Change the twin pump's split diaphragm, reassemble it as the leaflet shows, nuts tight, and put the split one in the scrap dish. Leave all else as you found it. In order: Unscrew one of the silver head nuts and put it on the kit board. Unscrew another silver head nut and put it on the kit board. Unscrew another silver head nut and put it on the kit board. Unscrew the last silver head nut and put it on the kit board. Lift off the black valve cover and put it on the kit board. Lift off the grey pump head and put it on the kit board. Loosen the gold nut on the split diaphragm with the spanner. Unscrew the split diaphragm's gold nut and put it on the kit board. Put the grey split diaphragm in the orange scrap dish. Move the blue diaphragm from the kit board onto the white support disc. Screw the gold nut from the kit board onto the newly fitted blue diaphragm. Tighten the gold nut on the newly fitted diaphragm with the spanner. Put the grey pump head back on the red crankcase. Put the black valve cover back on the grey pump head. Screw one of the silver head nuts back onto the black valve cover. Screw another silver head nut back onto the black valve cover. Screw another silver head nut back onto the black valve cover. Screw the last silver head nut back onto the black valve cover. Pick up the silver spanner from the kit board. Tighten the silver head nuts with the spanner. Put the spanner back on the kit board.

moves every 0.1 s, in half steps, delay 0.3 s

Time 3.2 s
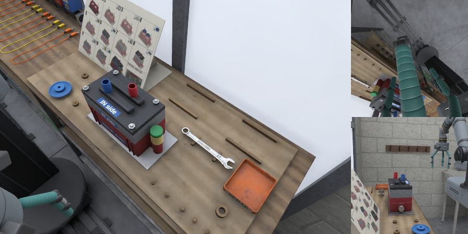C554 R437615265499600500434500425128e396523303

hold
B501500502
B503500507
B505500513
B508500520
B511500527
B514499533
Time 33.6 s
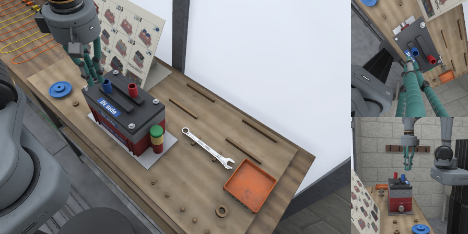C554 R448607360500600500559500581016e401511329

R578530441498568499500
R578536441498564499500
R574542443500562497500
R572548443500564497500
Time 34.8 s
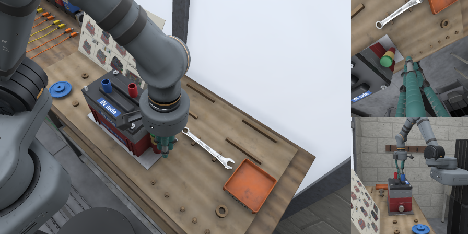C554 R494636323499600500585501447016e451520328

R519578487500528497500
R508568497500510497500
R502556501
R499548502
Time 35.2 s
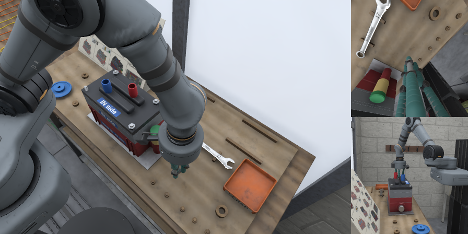C554 R502655317499600500558501418016e468531323

R500538500
R500526500
hold
R499502502
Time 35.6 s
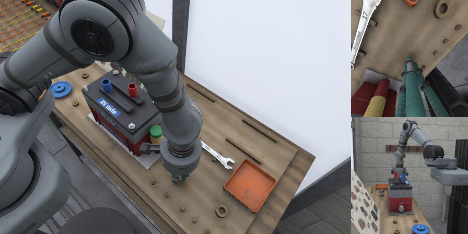C554 R502667316500600500556500417016e475540322

hold
hold
R500500500500500500513
R500498500
hold
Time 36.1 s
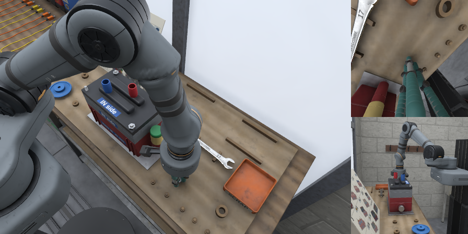C554 R503669316500600500556500417016e477542321

hold
hold
hold
hold
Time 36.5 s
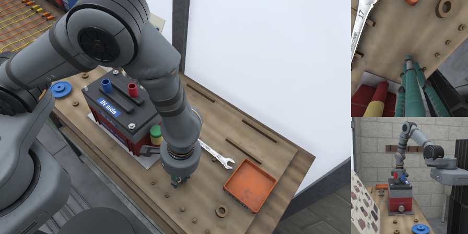C554 R503669316500600500556500417028e477542321

R500480500
R499458502500504500500
R498434506500518500500
R495416512500538500500
R489412525502568501500
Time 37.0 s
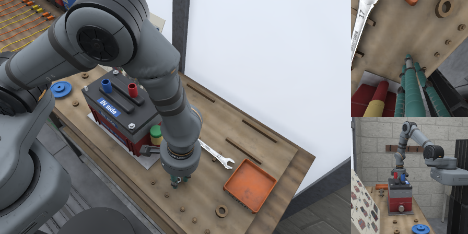C554 R503667316500600500556500417029e476541321

R484416539502592501500
R481422552502604501500
R474428560502608501500
R473432564502608501500
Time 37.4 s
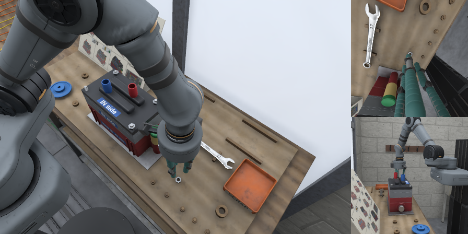C554 R502651319501600500530500404029e466529325

R473436567502606501500
R473444570502606501500
R472450571502606501500
R473456567502606501500
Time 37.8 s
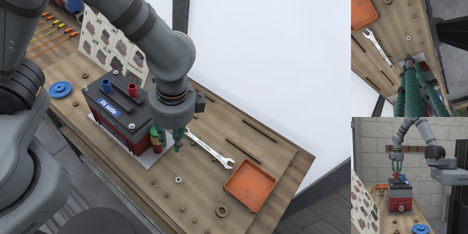C554 R497634331501600500452500412029e452521332

R473462564502606501500
R475472558502604501500
R479482554502602501500
R484492542502592501500
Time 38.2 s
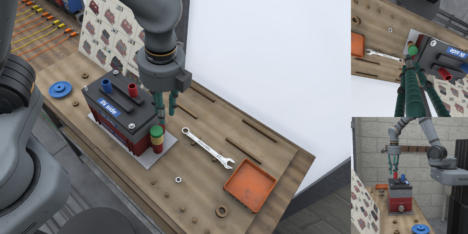C554 R491622347500600500403500475029e441518337

R489502528500576500500
R494512516501546498500
R496518507503520500500e497512503
R499514502
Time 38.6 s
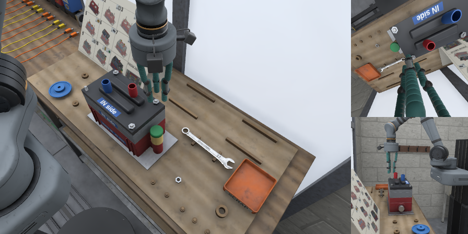C554 R486618358500600500412500548029e436518341

hold
hold
hold
hold
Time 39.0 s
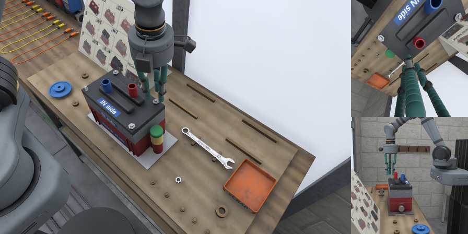C554 R485621360500600500425500566029e436520342

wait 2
R499518502
R499534502
R499536502
R502528501498500499500
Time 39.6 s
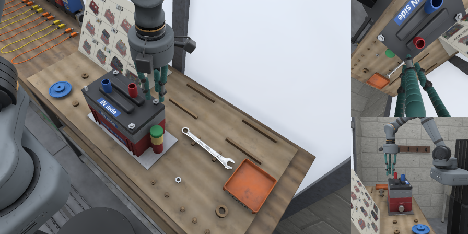C554 R485621360500600500425500566029e436519342

R500516500
hold
hold
R500500500500500500471
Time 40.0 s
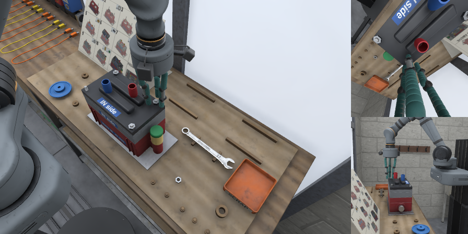C554 R485628361500600500425500566029e438522344

hold
hold
hold
hold
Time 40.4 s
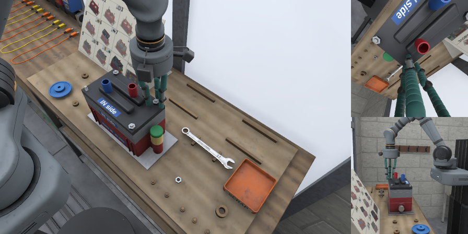C554 R485628361500600500425500566028e438522344

hold
hold
hold
hold
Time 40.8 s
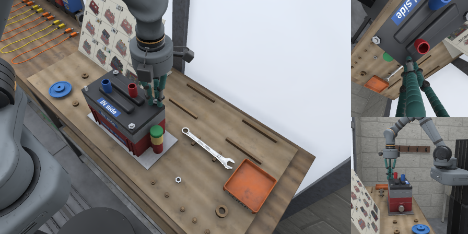C554 R485628361500600500425500566016e438522344

hold
R500500500500490500500
R500500500500478500500
R500500500500462500500
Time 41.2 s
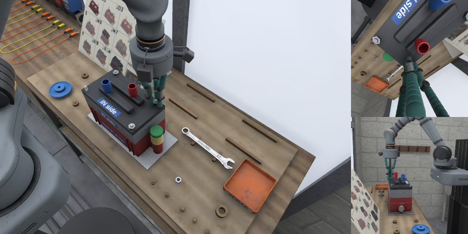C554 R485628361500600500425500566015e438522344

R500500500500452500500
R500500500500454500500
R500500500500464500500
R500500500500470500500
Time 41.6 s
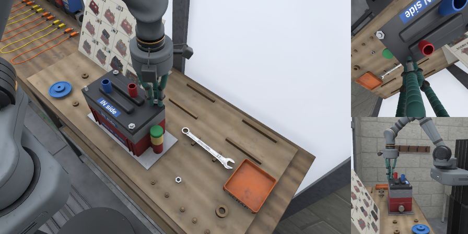C554 R485628361500600500413500550015e439522344

R500500500500470500500
R500500500500470500500
R500500500500466500500
R500500500500436500500
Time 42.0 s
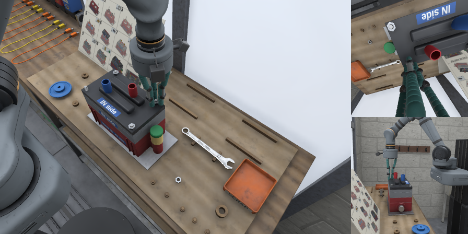C554 R485628361500600500403500524015e439521344

R500500500498406499500
R500500500498394499500
R500500500498392499506
R500500500499390502500
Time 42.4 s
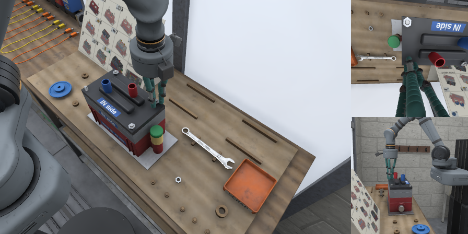C554 R485628361500600500402500483015e439521344

R500500500497388500500
R500500500498390499500
R500500500500390500500
R500500500500390500500
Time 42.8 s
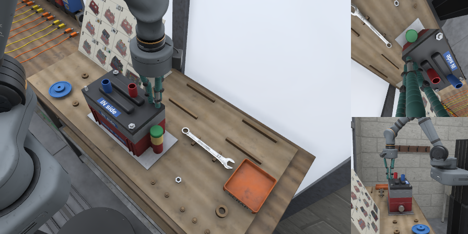C554 R485628361500600500446500416016e440520344

R500500500499390502500e500500500
R500500500499388502500
R500500500498390499500
R500500500498390499500
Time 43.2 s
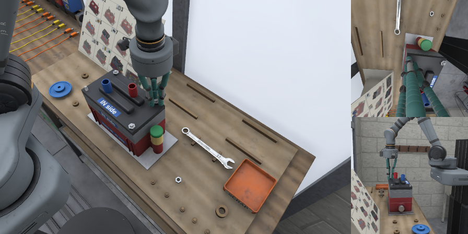C554 R485628361500600500527500404016e441518344

R500500500500390500500
R500500500499388502500
R500500500497388500500
R500500500498390499500
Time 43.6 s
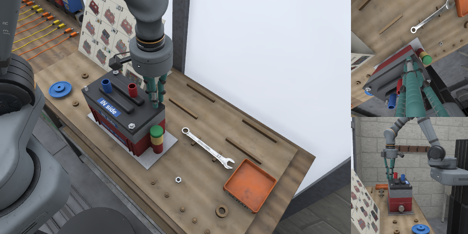C554 R485628361500600500590500456016e441518343

R500500500500392500500
R500500500500390500500
R500500500500388500500e500500500
R500500500498388499500
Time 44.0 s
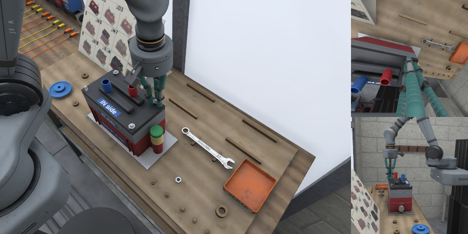C554 R485628361500600500593500537016e442517343

R500500500498398499500
R500500500498436499500
R500500500500478500500
hold
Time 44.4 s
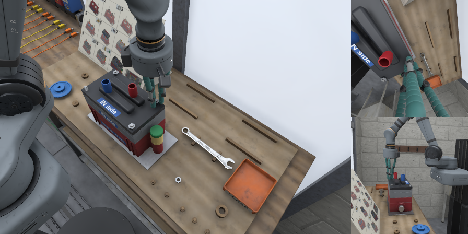C554 R485628361500600500534500594016e443516342

hold
R500500500500510500511
R500498500500526500500
R500496500500564500500
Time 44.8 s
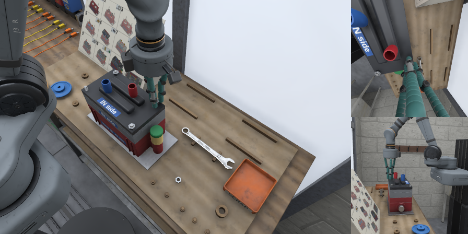C554 R485628361500600500516500599016e443516342

R500496500500600500500
R500498500502614501500
R500500500502616501500
R501500498500616500500
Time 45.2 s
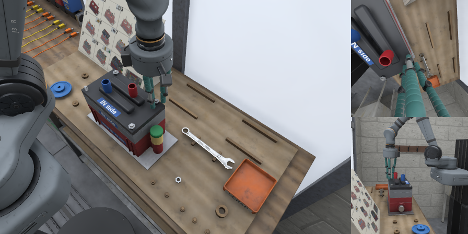C554 R485628361500600500549500587027e443516342

R500500500500618500500
R500500500500618500500
R500500500500618500500
R500500500500618500500
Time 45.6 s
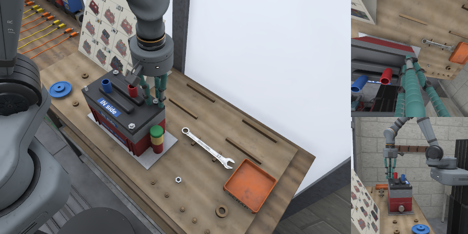C554 R485627361500600500599500517027e442517343

R500498500501618498500
R500500500501616498500
R500500500500618500500
R500500500502618501500e493510502
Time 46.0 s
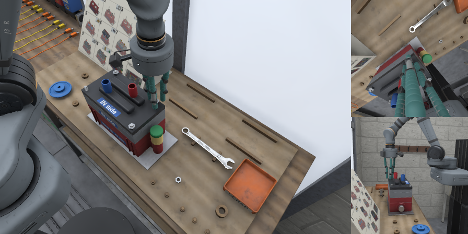C554 R485627361500600499574500433027e441518343

R500500500503618500500
R497500500501618498500
R500500500500616500500
R502500501500618500500
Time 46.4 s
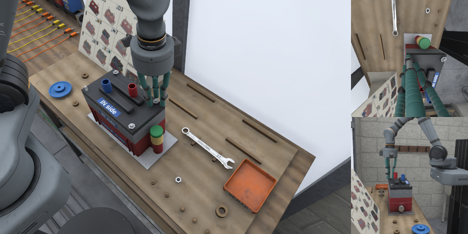C554 R485627361500600500494500400027e440519344

R500500503500618500500
R500500500500618500500
R500500500500618500500
R500500500501618498500
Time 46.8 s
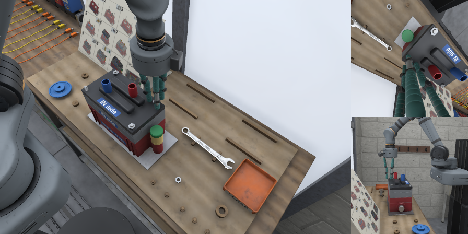C554 R485627361500600500418500442027e439520344

R500500500501612498500
R500502500500590500500
R500504500500560500485
R500504500500538500500
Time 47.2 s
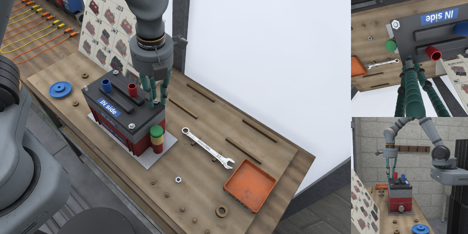C554 R485627361500600500404500528027e439521344

R500502500500512500500
R500500500500460500500
R500500500500410500500
R500500500500388500500e498502499
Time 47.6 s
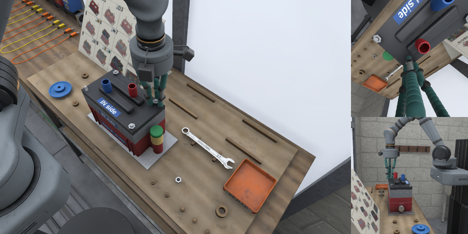C554 R485628361500600500423500564017e439521344

R500500500500386500500
R500500500498384499500
R500500500498384499500
R500500500500384500500
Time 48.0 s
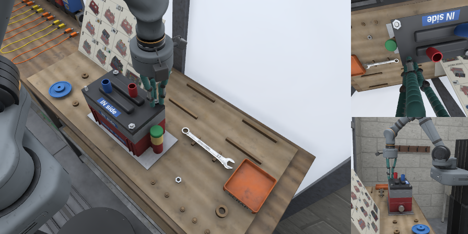C554 R485628361500600500400500504016e439521344

R500500500500384500500
R500500500499386502500
R500500500497386500500
R500500500498384499500
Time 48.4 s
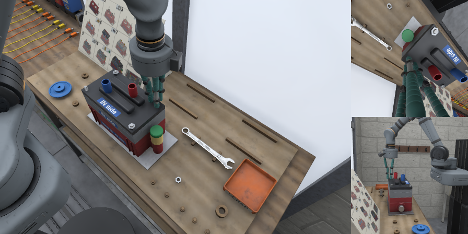C554 R485628361500600500433500425016e439520344

R500500500500384500500
R500500500500386500500
R500500500499384502500
R500500500497384500500e502498501
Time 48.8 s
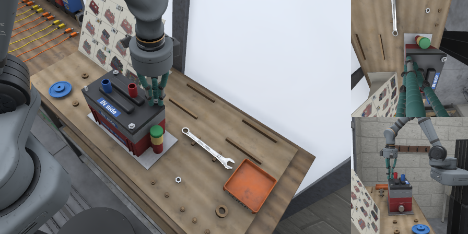C554 R485628361500600500515500401016e440519344

R500500500498384499500
R500500500500384500500
R500500500499384502500
R500500500497384500500
